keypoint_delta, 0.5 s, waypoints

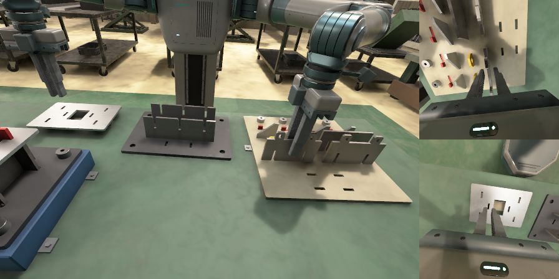R -434 266 561, 0 100 0, 100 0 0, 13. L 232 310 405, 0 100 0, 1 0 -100, 28. Camera 358, 4 60 80, 100 -6 0

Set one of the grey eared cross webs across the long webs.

R500500500 L498484500500501528500501472
